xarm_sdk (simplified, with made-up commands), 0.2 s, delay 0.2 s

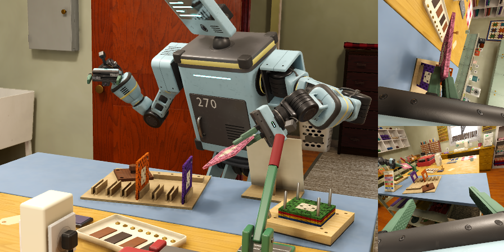R 257 -479 261, 77 62 -17, 63 -78 1, 110. L 613 407 199, 65 -57 -51, 23 -49 84, 6. Base. Camera 1864 1159 548, -79 -58 -20, -60 80 2
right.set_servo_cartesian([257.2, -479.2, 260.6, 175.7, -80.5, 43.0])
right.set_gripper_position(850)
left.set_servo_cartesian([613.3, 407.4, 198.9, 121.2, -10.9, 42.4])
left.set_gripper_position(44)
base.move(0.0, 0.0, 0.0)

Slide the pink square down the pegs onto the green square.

right.set_servo_cartesian([257.4, -479.2, 260.5, 175.7, -80.4, 43.0])
left.set_servo_cartesian([574.6, 494.9, 176.6, 107.8, -2.4, 44.4])
left.set_gripper_position(0)
base.move(-0.1, 0.0, 0.0)
